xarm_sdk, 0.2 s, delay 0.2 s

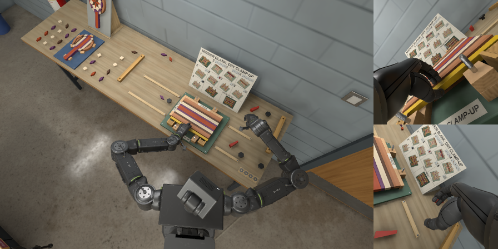R 523 -291 231, -1 0 -100, 100 -1 -1, 41, tips 13 13 105, 20 66 105, 5 66 106, -8 33 56, -18 33 50. L 536 50 60, 44 -20 -88, -76 43 -48, 17, tips 13 -25 104, 20 -53 104, 5 -55 105, -9 -36 47, -18 -36 43. Base. Camera 12 14 1355, 39 3 -92, 7 -100 0
right.set_servo_cartesian([522.6, -290.7, 230.6, -179.7, -0.1, 89.7])
right.set_gripper_position(427)
right.move_thumb(12.6, 12.8, 104.6)
right.move_index(19.8, 65.7, 104.9)
right.move_middle(5.2, 66.2, 105.6)
right.move_ring(-8.4, 33.3, 55.8)
right.move_little(-17.8, 32.9, 49.8)
left.set_servo_cartesian([536.1, 49.9, 59.5, -151.1, 2.1, -118.4])
left.set_gripper_position(175)
left.move_thumb(12.6, -25.0, 103.9)
left.move_index(19.6, -53.3, 104.4)
left.move_middle(5.5, -55.1, 105.0)
left.move_ring(-8.5, -35.9, 46.7)
left.move_little(-18.1, -35.6, 42.8)
base.move(0.0, 0.0, 0.0)

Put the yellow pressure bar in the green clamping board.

right.move_thumb(12.7, 12.7, 104.8)
right.move_ring(-8.5, 33.3, 55.7)
right.move_little(-17.6, 32.9, 49.8)
left.set_servo_cartesian([544.3, 46.0, 61.9, -149.6, 0.7, -119.7])
left.set_gripper_position(388)
left.move_thumb(12.6, -15.2, 103.9)
left.move_index(19.5, -69.3, 104.7)
left.move_middle(5.5, -64.6, 105.0)
left.move_ring(-8.5, -34.9, 49.7)
left.move_little(-17.6, -34.6, 45.8)
